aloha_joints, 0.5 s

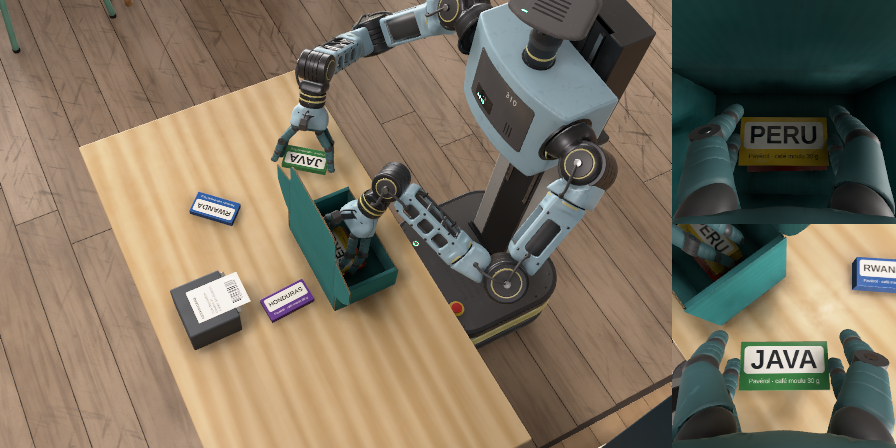R joints 28 39 -20 115 61 -90 77, 501 -165 76, 33 42 -84, 78 -62 -1, 112, tips 19 -66 131, 19 66 131, -19 59 133, -19 -59 133. L joints 47 22 -55 107 24 -97 148, 534 63 53, 54 0 -84, 0 -100 0, 91, tips 19 56 134, 19 -51 135, -19 -59 133, -19 58 133. Torso joints 616. Base. Camera 947 763 1567, -25 -43 -87, -89 45 4
[0.820, 0.378, -0.968, 1.875, 0.414, -1.693, 2.584, 0.82, 0.019, 0.056, 0.134, 0.019, -0.051, 0.135, -0.019, -0.059, 0.133, -0.019, 0.058, 0.133, 0.480, 0.672, -0.348, 2.011, 1.058, -1.564, 1.352, 1.00, 0.019, -0.066, 0.131, 0.019, 0.066, 0.131, -0.019, 0.059, 0.133, -0.019, -0.059, 0.133, 0.616, 0.000, 0.000, 0.000]

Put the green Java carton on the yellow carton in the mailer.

[0.879, 0.527, -0.788, 2.129, 0.637, -1.781, 2.416, 0.99, 0.019, 0.064, 0.131, 0.019, -0.063, 0.131, -0.019, -0.064, 0.131, -0.019, 0.065, 0.131, 0.723, 0.394, -0.595, 2.041, 0.688, -1.782, 1.986, 0.99, 0.019, -0.066, 0.131, 0.019, 0.066, 0.131, -0.019, 0.054, 0.135, -0.019, -0.054, 0.135, 0.616, 0.000, 0.000, 0.000]
